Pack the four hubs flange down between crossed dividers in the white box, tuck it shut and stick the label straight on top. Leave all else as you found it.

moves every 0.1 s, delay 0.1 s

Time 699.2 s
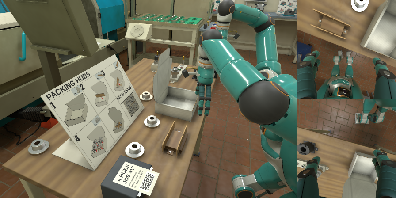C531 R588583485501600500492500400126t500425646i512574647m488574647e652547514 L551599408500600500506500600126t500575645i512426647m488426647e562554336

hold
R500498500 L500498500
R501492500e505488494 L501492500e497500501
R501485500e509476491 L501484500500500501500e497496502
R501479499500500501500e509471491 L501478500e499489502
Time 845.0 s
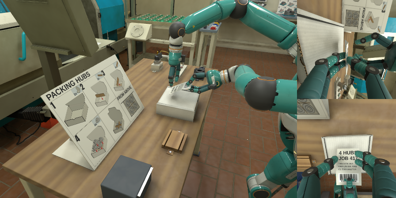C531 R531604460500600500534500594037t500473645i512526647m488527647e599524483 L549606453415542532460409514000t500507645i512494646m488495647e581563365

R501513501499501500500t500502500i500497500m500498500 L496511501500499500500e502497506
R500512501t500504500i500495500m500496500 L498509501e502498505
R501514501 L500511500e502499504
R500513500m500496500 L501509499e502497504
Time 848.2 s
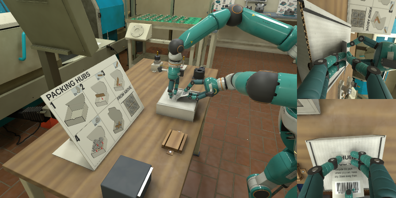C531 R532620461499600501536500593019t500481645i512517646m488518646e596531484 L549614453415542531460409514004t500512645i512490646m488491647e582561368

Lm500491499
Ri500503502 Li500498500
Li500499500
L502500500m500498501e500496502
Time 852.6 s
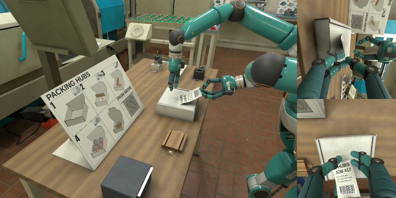C531 R532610461500600500536500593020t500481646i512518646m488518647e598527484 L565608447414542531460409514000t500505645i512488646m488496646e583550371

hold
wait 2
R500502500 L501501499
hold
L501500499
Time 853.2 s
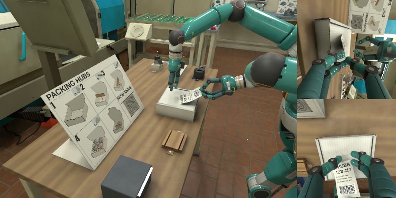C531 R532610461500600500536500593020t500481646i512518646m488518647e598527484 L566608447414542531460409514000t500505645i512488646m488496646e583550371

hold
hold
hold
L498501500500503500500
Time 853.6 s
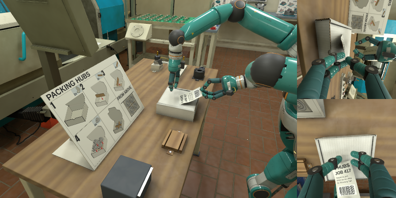C531 R532610461500600500536500593020t500481646i512518646m488518647e598527484 L566608447414542531460409514000t500505645i512488646m488496646e583550371

L497501500500506500500
L497501500500507500500
L497500500500507500500
L498500500500507500500
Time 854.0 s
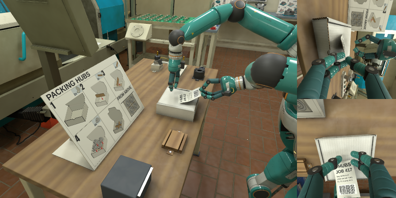C531 R532610461500600500536500593020t500481646i512518646m488518647e598527484 L565608447417542538462409517000t500505645i512488646m488496646e581549367

L497500500500507500500
L497501500500507499500
L497500500500506499500e497494491
L497500501500506500500
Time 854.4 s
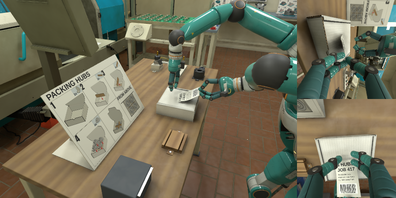C531 R532610461500600500536500593020t500481646i512518646m488518647e598527484 L563608448422542546463409521000t500505645i512488646m488496646e580547362

L497500501500507500500
hold
hold
hold
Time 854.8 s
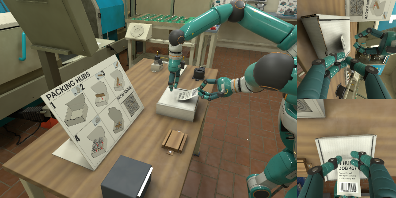C531 R532610461500600500536500593020t500481646i512518646m488518647e598527484 L563608448425542552465409523000t500505645i512488646m488496646e579546359

hold
hold
hold
hold
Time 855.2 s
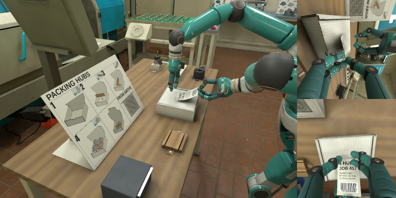C531 R532610461500600500536500593020t500481646i512518646m488518647e598527484 L563608448425542551465409523000t500505645i512488646m488496646e579546359

L495502502498500501500
L491504504496500502500
L489505505496500501500
L489504505497500501500
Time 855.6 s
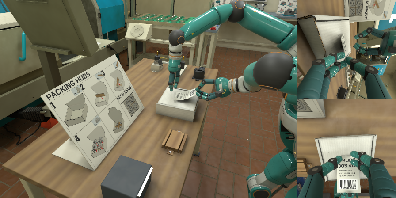C531 R532610461500600500536500593020t500481646i512518646m488518647e598527484 L559610449425543550466410527000t500505645i512488646m488496646e579546361

L490505505497500501500
L491506504497500501500e502500505
L492506503e502500504
L493505503
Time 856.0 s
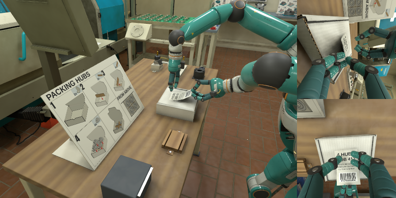C531 R532610461500600500536500593020t500481646i512518646m488518647e598527484 L555612451424544548468410530000t500505645i512488646m488496646e580547363

L494506502
L495506502
L497504502
hold
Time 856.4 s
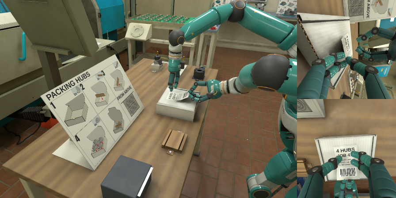C531 R532610461500600500536500593020t500481646i512518646m488518647e598527484 L553615452424544548468410530000t500505645i512488646m488496646e580549363

hold
hold
hold
hold
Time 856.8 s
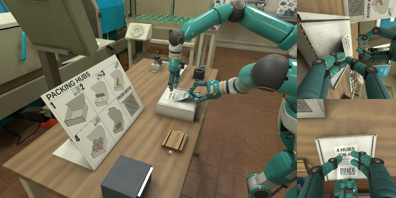C531 R532610461500600500536500593020t500481646i512518646m488518647e598527484 L553615452424544548468410530000t500505645i512488646m488496646e580549363

hold
R500504500 L500500499500501500500
R500508500 L500500498500502500500
R501510500500499500500 L500500498500503500500
R501510500
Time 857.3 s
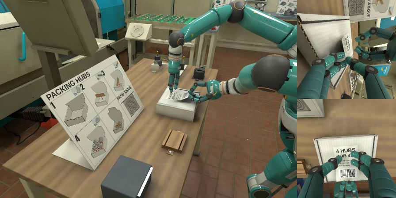C531 R532613461500600500535500593020t500481646i512518646m488518647e598528484 L553615452425544550469410531000t500505645i512488646m488496646e580549362

R500510500 L500500499500502500500
R500509500 L500500498500503500500
R500505500
hold
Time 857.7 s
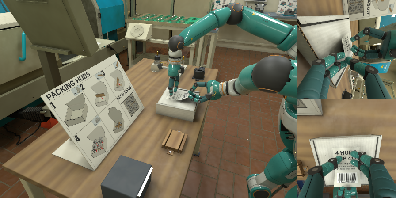C531 R532617461500600500535500594020t500481646i512518646m488518647e597530484 L553614451427544552470410532000t500505645i512488646m488496646e579548360

hold
hold
hold
hold
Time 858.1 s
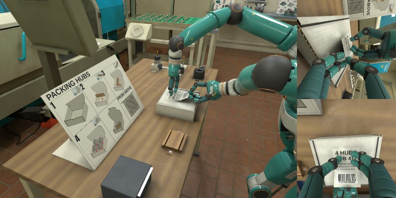C531 R532617461500600500535500594020t500481646i512518646m488518647e597530484 L553614451427544552470410532000t500505645i512488646m488496646e579548360

hold
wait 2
R500499500
hold
hold
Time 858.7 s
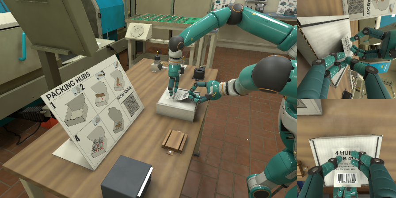C531 R532616461500600500535500594020t500481646i512518646m488518647e597530484 L553614451427544552470410532000t500505645i512488646m488496646e579548360

hold
R500503500
R500508500499500500500
R500511500
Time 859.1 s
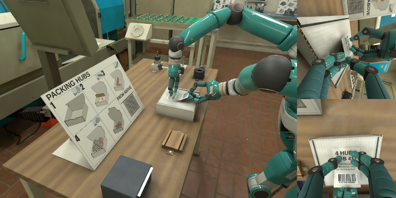C531 R532618461500600500535500594020t500481646i512518646m488518647e597531485 L553614451427544552470410532000t500505645i512488646m488496646e579548360

R500512500
R500511500 L500499500
R501510500
Li500501500
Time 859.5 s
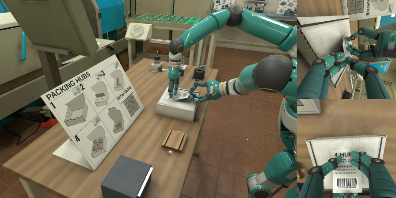C531 R532620461499600500535501594020t500481645i512518646m488518646e597532485 L553614451427543552470410532000t500505645i512488646m488496646e579548360

R501508500m500501501
Ri500500501 Lt500498499m500502499
R501507500 Li500502499m500503499
R501506500i500500502 Lt500499500i500501500m500502500
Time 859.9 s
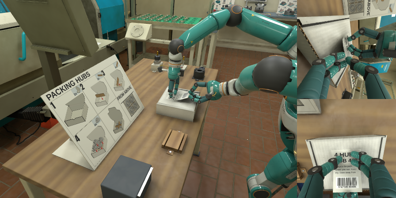C531 R532620461499600500535501594020t500481645i512518646m488518646e596532485 L553614451427544552470410532000t500505644i512489646m488496646e579548360

Lt500499500
R503506500 Lm500502499
R505506498i500501502
R508506497 Lm500503499
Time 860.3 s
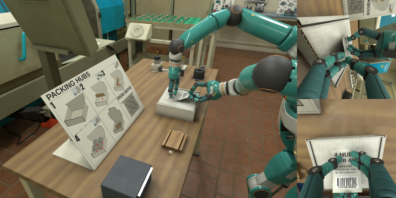C531 R532620461499600500535500594019t500481646i512517646m488517646e597531485 L553614451427544552470410532000t500505645i512489646m488497646e579548360

R510506496t500499500 Lt500498499
R511506496i500503501m500502501
R511506497t500500499 Lm500502499
R510507497t500501500i500504501
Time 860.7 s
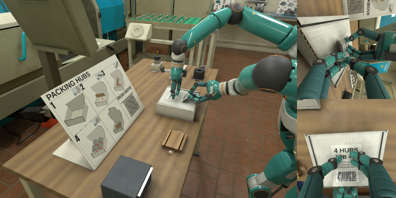C531 R536620459499600500535500594019t500480645i512516646m488517646e598529486 L553614451427544552470410532000t500505645i512489646m488497647e579548360

R510506497i500505502m500503501 Li500501499
R509506498i500505502m500503502 Lt500497499i500502499
R506507499i500505502 Lt500498500i500501500
Rt500499500i500505502m500504502
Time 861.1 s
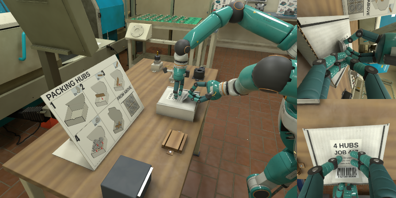C531 R538620458499600500535501594018t500481645i512516646m488517646e599528487 L553614451427544552470410532000t500505645i512490645m488496647e579548360

R503507500i500506502
Lt500498499
hold
Ri500507502
Rm500504502 L502500500
Rm500505502 L507500498
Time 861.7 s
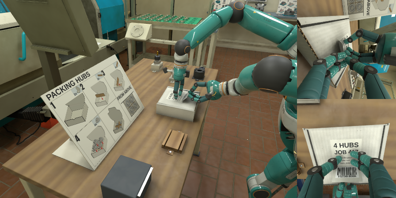C531 R538620458499600500535500594020t500480645i512517646m488517646e599528487 L553614451427544552470410532000t500504645i512490646m488496647e579548360

R503508501i500507502 L511500495t500501500i500498500m500500499
Ri500507502 L512499493500499500500t500513501i500490501m500488501
L511495488499497500500t500523501i500480501m500481500e500492498
L509489480499496500500t500526500i500479500m500477500e500486493
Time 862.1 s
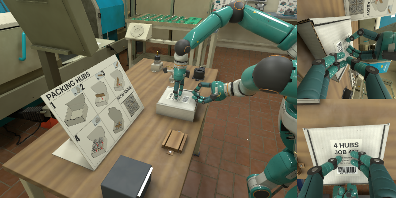C531 R538620458499600500535501594020t500480645i512517646m488518646e599528487 L559613447426544551469410532013t500515646i512482647m488487647e579547359

Ri500508503 L509485473500494500500t500519500m500480500e499485488
Rm500505502 L510483470500493500500e499485487
L510483469500493500500i500497500m500493500e499486487
Rm500505502 L509482470500492500500e500486487
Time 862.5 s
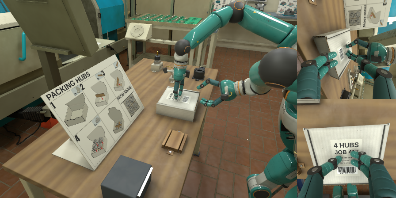C531 R538620458499600500535501594020t500480645i512517646m488518647e599528487 L563606434421544544466410529048t500534646i512467646m488469647e578540353

L508484472500493500500e501488488
L507485474500494500500e501488489
L505490481500495500500
Ri500508502 L502495492
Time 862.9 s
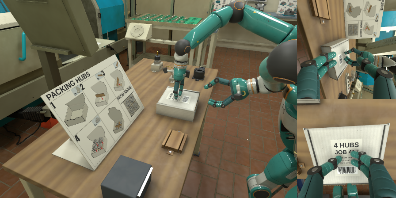C531 R538620458499600500535501594020t500480645i512518646m488518647e599528487 L566599422418544537464410525050t500534646i512467646m488467647e578535348

R503507501
Rm500505501
Ri500508503
Ri500508503
R504507501m500505502
R509506499
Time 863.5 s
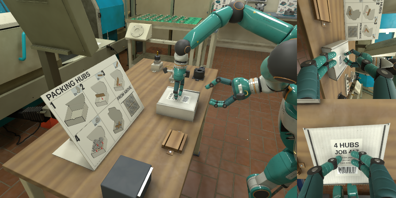C531 R538620458499600500535501594021t500480645i512518646m488519647e599528487 L566599422418544536464410525050t500534646i512467646m488467647e579535348

R516506497
R518506495
R518505495m500502501
R518505495
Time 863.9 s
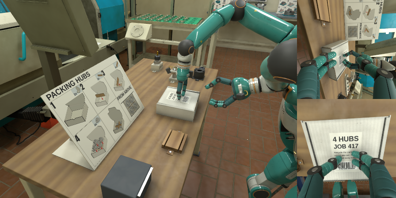C531 R543620456499600500535500594024t500480645i512521647m488521648e601525489 L566599422418544536464410525050t500534646i512467646m488467647e579535348

R518505495i500504501m500501500
R518505494i500502501m500499500
R517504494t500496500i500507500m500504499
R511504496t500491500i500512500m500510499
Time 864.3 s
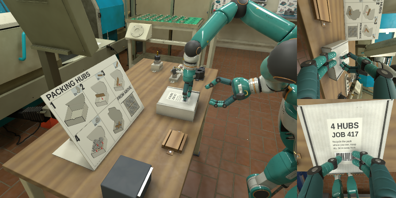C531 R550620454499600500535500594024t500480645i512522648m488521648e604523490 L566599422418544536464410525050t500534646i512467646m488467647e579535348

Ri500513500m500508499
R502504501i500512500m500504499
hold
R501504502i500507501m500499500
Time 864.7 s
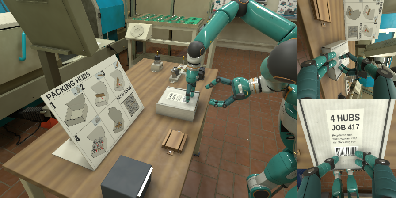C531 R552620453499600500535501594040t500472645i512530646m488528646e604522490 L566599422417544536464410525050t500534646i512467646m488467647e579535348

R501505501
Ri500505501
R500505502i500504502
R494505504i500503502
R487505506i500503502
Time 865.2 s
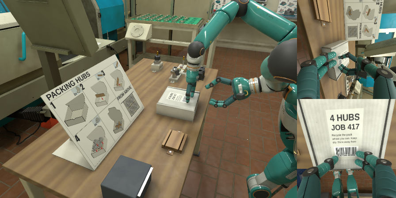C531 R552620453500600500535500594041t500472645i512530646m488528646e603523490 L566599422417544536464410525050t500534646i512467646m488467647e579535348

R483505508i500502502m500499501
R483505508
R484505507i500501502
R483505507
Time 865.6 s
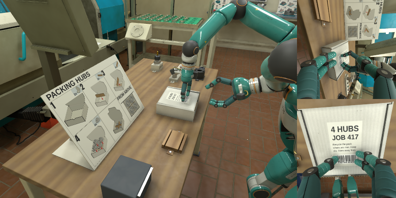C531 R545620456500600500536500593040t500472645i512530646m488527647e601526489 L566599422417544536464410525050t500534646i512467646m488467647e579535348

R482505508i500501502
R483505508m500501500
R483505507i500501501
R483505507
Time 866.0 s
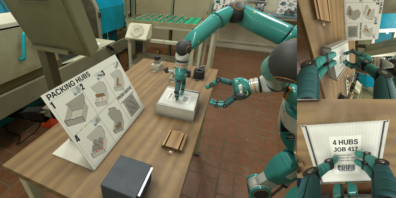C531 R538620458500600500536500593039t500472645i512528647m488527647e598530487 L566599422418544536464410525050t500534646i512467646m488467647e579535348

R483505507
R485505507
R490505505m500501499
hold
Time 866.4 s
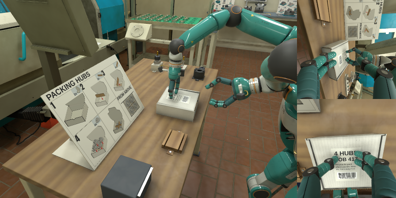C531 R531620461500600500536500593039t500472645i512527647m488527647e596533485 L566599422417544536464410525050t500534646i512467646m488467647e579535348

hold
hold
R501493502t500494500i500509501m500505500
R504480505i500510501
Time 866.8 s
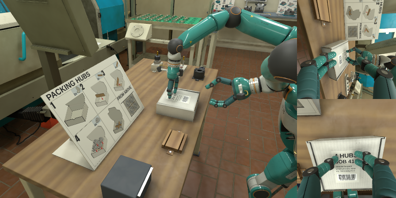C531 R531619461500600500535500594042t500470645i512530647m488529646e596533486 L566599422418544536464410525050t500534646i512467646m488467647e578535348

R513471511i500506500
R525470518i500500499
R533471523i500498499e531476528
R536472526e535476528
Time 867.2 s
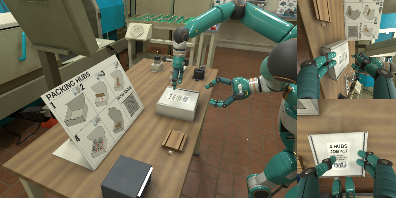C531 R541605469499600499535501594050t500466645i512534647m488532646e607523495 L566599422417543536464410525050t500534646i512467646m488467647e579535348

R536473527i500499500
R536475527
R532475524
R526481519
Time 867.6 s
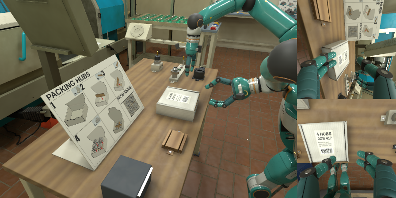C531 R556594480499600499535501594050t500466645i512533647m488532646e624517508 L566599422418544536464410525050t500534646i512467646m488467647e579535348

R515490510
R504497503
L499501500
hold
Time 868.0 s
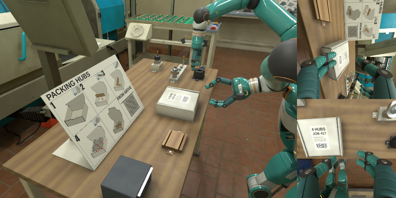C531 R560591482500600499535501594050t500466645i512533647m488532646e628516510 L566599422418544536464410525050t500534646i512467646m488467647e579535348

hold
hold
hold
hold
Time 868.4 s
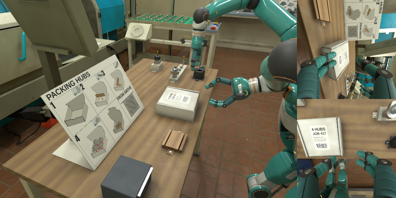C531 R560591482500600499535501594050t500466645i512533647m488532646e628516510 L566599422418544536464410525050t500534646i512467646m488467647e579535348

hold
hold
hold
hold
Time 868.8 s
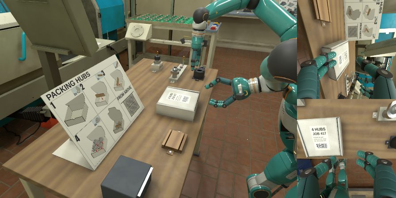C531 R560591482500600499535501594050t500466645i512533647m488532646e628516510 L566599422418544536464410525050t500534646i512467646m488467647e579535348

done
